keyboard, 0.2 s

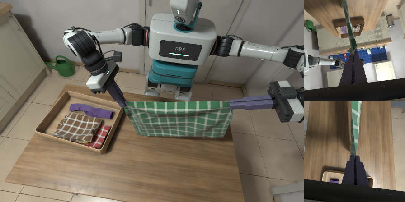R -86 508 360, 39 91 -14, -25 -4 -97, 2. L 300 410 300, -92 38 12, -15 -4 -99, 3. Base. Camera 800, 5 80 59, 100 -6 0

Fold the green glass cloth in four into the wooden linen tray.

R> d1 r4 s9 i1 q1 j3 x2 L> d9 f24 s11 i1 e1 j3 x3
